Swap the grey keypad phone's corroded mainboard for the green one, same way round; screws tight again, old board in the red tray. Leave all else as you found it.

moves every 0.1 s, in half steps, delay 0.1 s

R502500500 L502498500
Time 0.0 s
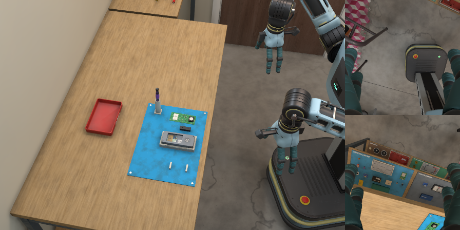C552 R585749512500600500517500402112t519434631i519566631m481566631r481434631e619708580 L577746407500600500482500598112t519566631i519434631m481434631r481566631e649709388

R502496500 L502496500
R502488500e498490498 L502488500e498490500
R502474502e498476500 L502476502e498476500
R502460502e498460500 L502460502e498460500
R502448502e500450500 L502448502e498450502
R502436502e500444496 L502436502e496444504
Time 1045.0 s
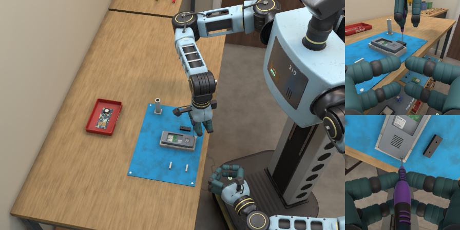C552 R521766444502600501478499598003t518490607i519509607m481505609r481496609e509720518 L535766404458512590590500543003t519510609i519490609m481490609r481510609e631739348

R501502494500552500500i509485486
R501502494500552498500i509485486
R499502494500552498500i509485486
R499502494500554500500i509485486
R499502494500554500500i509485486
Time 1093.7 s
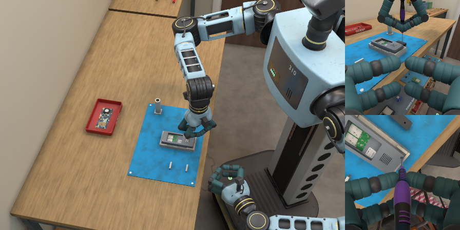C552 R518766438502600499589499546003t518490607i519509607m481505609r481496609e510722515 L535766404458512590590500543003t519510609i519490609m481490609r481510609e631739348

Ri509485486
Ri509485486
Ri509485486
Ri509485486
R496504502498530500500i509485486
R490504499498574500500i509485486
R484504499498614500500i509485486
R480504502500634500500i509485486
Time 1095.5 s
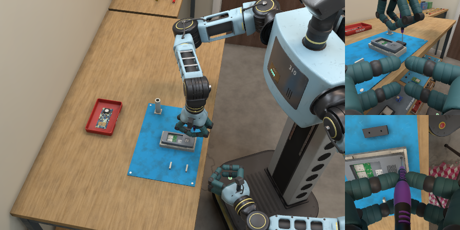C552 R515766438500600498595499469003t518490607i519509607m481505609r481496609e510724515 L535766404458512590590500543003t519510609i519490609m481490609r481510609e631739348

R500480502i509485486
R500478500i509485486
R500484500i509485486
Ri509485486
Ri509485486
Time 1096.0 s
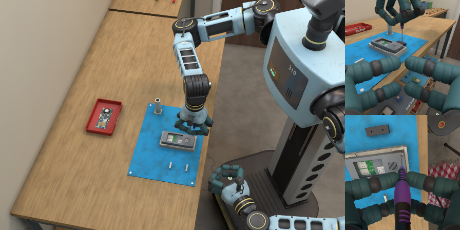C552 R514763438500600497595499469003t518490607i519509607m481505609r481496609e510722515 L535766404458512590590500543003t519510609i519490609m481490609r481510609e632739348

Ri509485486
R502498502i509485486
Ri509485486
Ri509485486
R500502502i509485486
R502508504i509485486
R502514504i509485486
R502514504i509485486
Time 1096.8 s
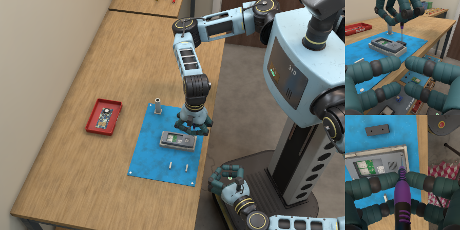C552 R515764438500600497595499469003t518490607i519509607m481505609r481496609e510723515 L534766404458512590590500543003t519510609i519490609m481490609r481510609e631739348

R500512504i509485486
R500508504i509485486
R500506504i509485486
R502506502i509485486
R502508502i509485486
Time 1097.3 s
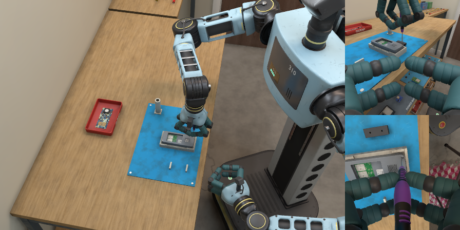C552 R514766438500600497595499469003t518490607i519509607m481505609r481496609e510724515 L534766404458512590590500543003t519510609i519490609m481490609r481510609e631739348

Ri509485486
Ri509485486
Ri509485486
Ri509485486
Ri509485486
Ri509485486
Ri509485486
Ri509485486
R502502502i509485486
R502498502i509485486
R502496502i509485486
Ri509485486
R502500502i509485486
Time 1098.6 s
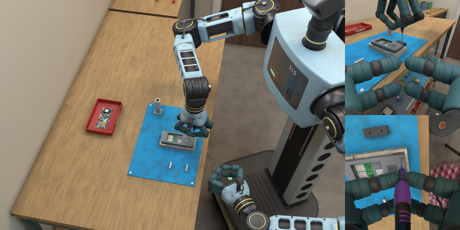C552 R515766438500600498595499469003t518490607i519509607m481505609r481496609e510724515 L534766404458512590590500543003t519510609i519490609m481490609r481510609e631739348

R502504502i509485486
R500506502i509485486
Ri509485486
Ri509485486
Ri509485486
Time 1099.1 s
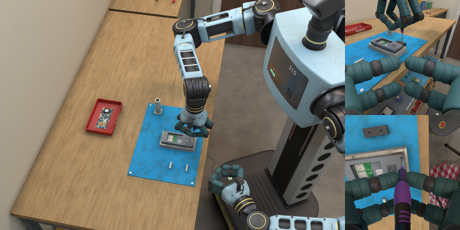C552 R515766438500600497595499469003t518490607i519509607m481505609r481496609e510724515 L535766404458512590590500543003t519510609i519490609m481490609r481510609e631739348

Ri509485486
Ri509485486
Ri509485486
Ri509485486
Ri509485486
Ri509485486
Ri509485486
R502502504i509485486
R502498504i509485486
R502496504i509485486
Ri509485486
R500500504i509485486
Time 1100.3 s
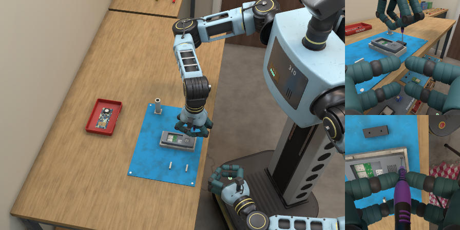C552 R515766438500600497595499469003t518490607i519509607m481505609r481496609e510724515 L534766404458512590590500543003t519510609i519490609m481490609r481510609e631739348

R500504502i509485486
R500506502i509485486
Ri509485486
Ri509485486
Ri509485486
Ri509485486
Ri509485486
Ri509485486
R502500502i509485486
R502496502i509485486
Ri509485486
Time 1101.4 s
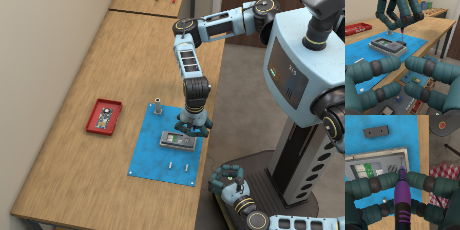C552 R515766438500600498595499469003t518490607i519509607m481505609r481496609e510724515 L534766404458512590590500543003t519510609i519490609m481490609r481510609e631739348

Ri509485486
R502502502i509485486
R502506502i509485486
Ri509485486
Ri509485486
Ri509485486
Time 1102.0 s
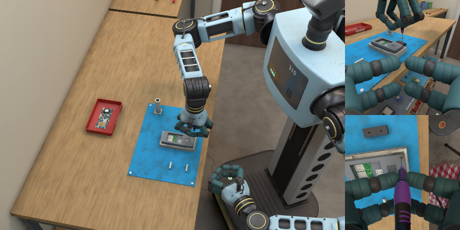C552 R515766438500600497595499469003t518490607i519509607m481505609r481496609e510724515 L535766404458512590590500543003t519510609i519490609m481490609r481510609e631739348

Ri509485486
Ri509485486
R500504504500502500500i509485486
R497504506500528500500i509485486
R491504509500572500500i509485486
R487504513498610500500i509485486
R485504517498634500500i509485486
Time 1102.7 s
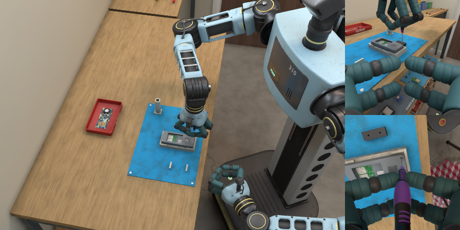C552 R514766438500600498587499450003t518490607i519509607m481505609r481496609e510724515 L535766404458512590590500543003t519510609i519490609m481490609r481510609e631739348

R489504517500614500500i509485486
R493504513500574500500i509485486
Ri509485486
Ri509485486
Ri509485486
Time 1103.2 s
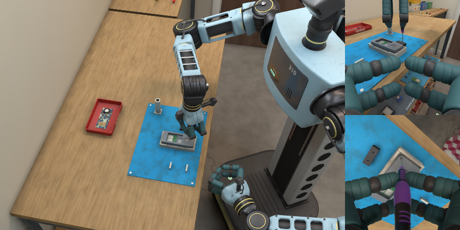C552 R512766440498600498545499411003t518490607i519509607m481505609r481496609e511726517 L535766404458512590590500543003t519510609i519490609m481490609r481510609e631739348

Ri509485486
Ri509485486
R500496502i509485486
R500488502i509485486
R498482502i509485486
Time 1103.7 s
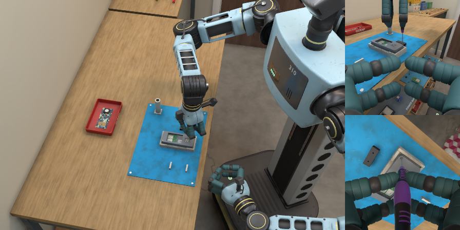C552 R512766440498600498544499410003t518490607i519509607m481505609r481496609e511726516 L535766404458512590590500543003t519510609i519490609m481490609r481510609e631739348

R498478502i509485486
R500484502i509485486
R500490502i509485486
Ri509485486
Ri509485486
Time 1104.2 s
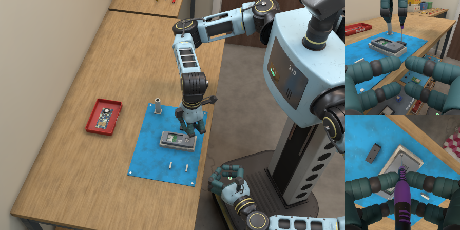C552 R512763440498600498544499410003t518490607i519509607m481505609r481496609e511725516 L535766404458512590590500543003t519510609i519490609m481490609r481510609e632739348

Ri509485486
Ri509485486
R500500502500492500500i509485486
R498500502500480500500i509485486
R494500503500458500500i509485486
R490498503500434500500i509485486
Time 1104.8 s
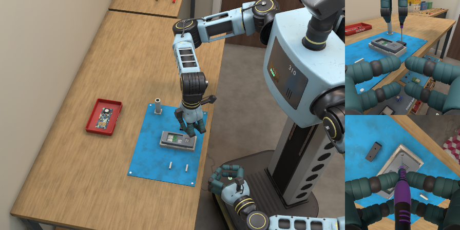C552 R511763440499600498552499415003t518490607i519509607m481505609r481496609e510725516 L534766404458512590590500543003t519510609i519490609m481490609r481510609e631739348

R484498503500408500500i509485486
R480498504500384500500i509485486
R478500502500368500500i509485486
R476498502498360500500i509485486
R476498502498356500500i509485486
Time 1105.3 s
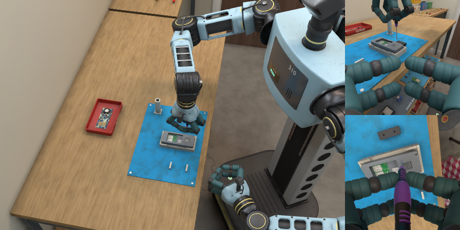C552 R507763440501600498597499475003t518490607i519509607m481505609r481496609e510721517 L534766404458512590590500543003t519510609i519490609m481490609r481510609e631739348

R476498502498356500500i509485486
R474498502498354500500i509485486
R476500502500354500500i509485486
R476500504500354502500i509485486
R476498502498354502500i509485486
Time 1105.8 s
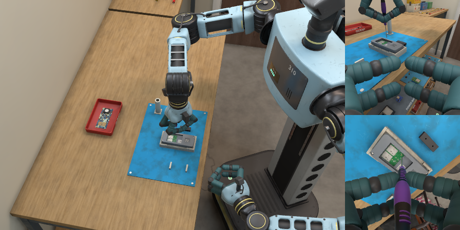C552 R502763440503600499573498569003t518490607i519509607m481505609r481496609e509718516 L534766404458512590590500543003t519510609i519490609m481490609r481510609e632739348

R476498502498354500500i509485486
R476498502498354500500i509485486
R476498502500354500500i509485486
R476500504500354500500i509485486
R476500504500354500500i509485486
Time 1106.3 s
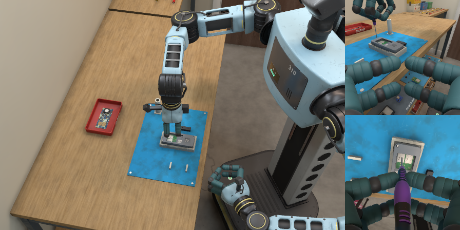C552 R497763440503600502480498598003t518490607i519509607m481505609r481496609e509715515 L534766404458512590590500543003t519510609i519490609m481490609r481510609e632739348

R476498502498354500500i509485486
R476498502498354500500i509485486
R476498502498354500500i509485486
R476498504498354500500i509485486
R476498504498354500500i509485486
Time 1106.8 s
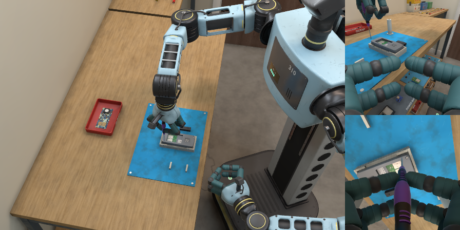C552 R492763440500600503406499535003t518490607i519509607m481505609r481496609e508713514 L534766404458512590590500543003t519510609i519490609m481490609r481510609e632739348

R476500504498356500500i509485486
R476500504500356502500i509485486
R476498502500362502500i509485486
R478498502500372502500i509485486
R482498502500396500500i509485486
